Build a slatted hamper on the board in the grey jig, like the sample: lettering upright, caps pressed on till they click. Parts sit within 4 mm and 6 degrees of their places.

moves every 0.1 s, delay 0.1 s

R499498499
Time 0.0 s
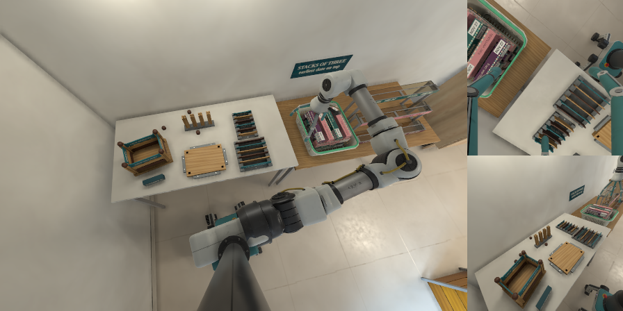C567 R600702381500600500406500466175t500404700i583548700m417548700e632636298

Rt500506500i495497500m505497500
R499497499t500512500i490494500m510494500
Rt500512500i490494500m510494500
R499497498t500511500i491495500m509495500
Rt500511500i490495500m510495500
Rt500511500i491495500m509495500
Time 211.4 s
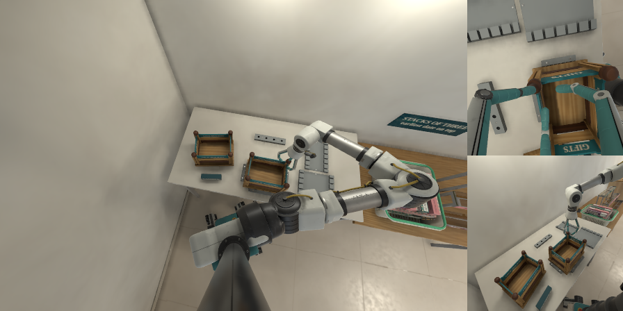C567 R578737341499600501422500438044t500473698i525515700m475515699e639636281

R499494500
hold
Rt500502499
Rt500503498
hold
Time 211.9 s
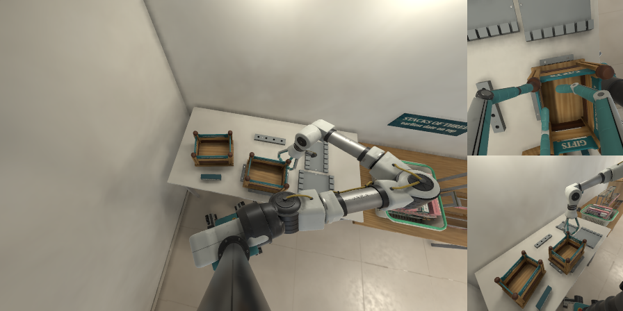C567 R577735340497600499422497438047t500469701i525515700m475515699e638636279

R499496499t500496499i504502500m496502500
R499492499t500494500i505503500m494503500
R499483499
R498472499i502501500
R498461499
R498454498
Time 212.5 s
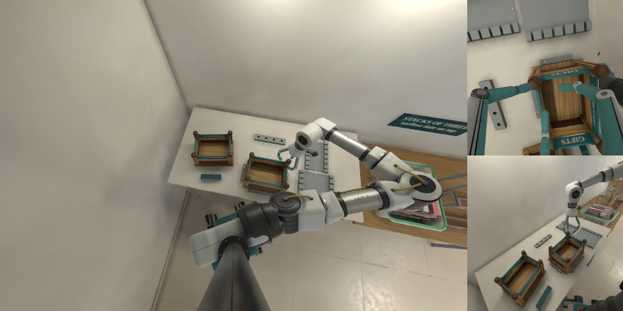C567 R577731340497600499422497438058t500465700i530517700m469517699e638635278

R498455498e502497487
R499462498
R499475499500500500500
R499486500
hold
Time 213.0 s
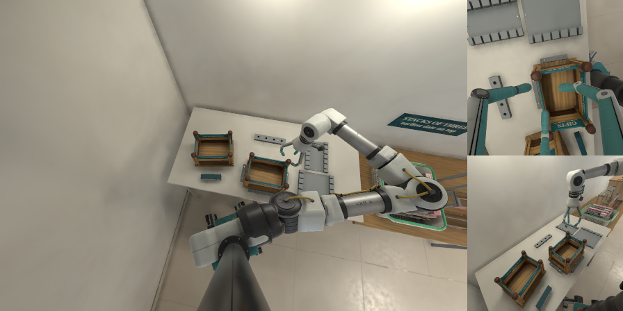C567 R577714339497600499422497438058t500464700i530517700m469518699e638633274

hold
hold
hold
hold
hold
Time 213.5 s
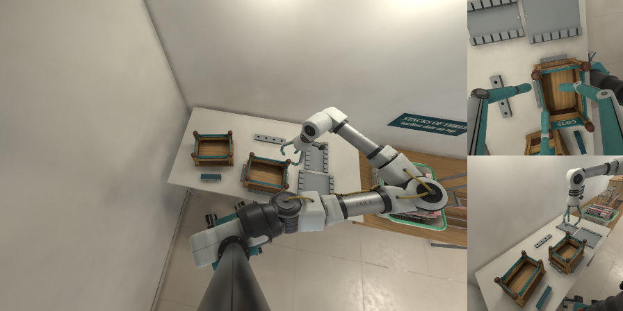C567 R577714340497600499422497438058t500464700i530517700m469518699e638634274

hold
hold
hold
hold
hold
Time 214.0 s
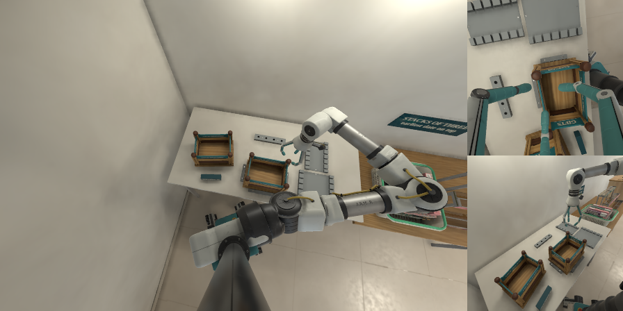C567 R577714340497600499422497438058t500464700i530517700m469518699e638634274

done
